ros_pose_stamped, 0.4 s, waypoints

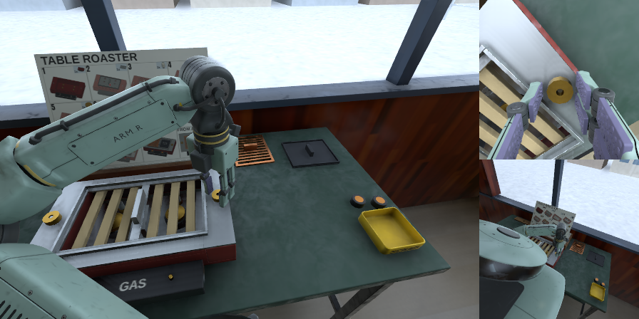R 561 -19 109, 0 0 -100, -66 -75 0, 38. Base. Camera 240 -14 478, 75 -13 -65, -17 -99 0
pose: {position: {x: 0.5615, y: -0.0185, z: 0.1092}, orientation: {x: 0.937, y: -0.350, z: -0.001, w: 0.000}}
gripper: {position: 0.0377}
base: {forward: 0.0000, left: 0.0000, turn_left: 0.000}

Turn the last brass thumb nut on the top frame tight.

pose: {position: {x: 0.5617, y: -0.0178, z: 0.1091}, orientation: {x: 0.995, y: 0.104, z: -0.001, w: 0.000}}
